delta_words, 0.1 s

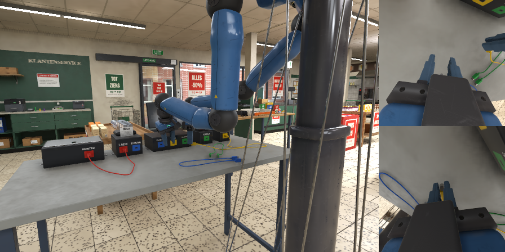R 1 262 1132, -2 97 -23, 8 23 97, 12. L -105 225 995, 5 91 42, 84 -26 47, 32. Base. Camera 320, 0 15 99, 100 1 0

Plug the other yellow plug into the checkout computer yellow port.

R left 4 up 3 near 4 tipnear 5 cw 7 tipleft 1 close 12 L right 0 B500500500
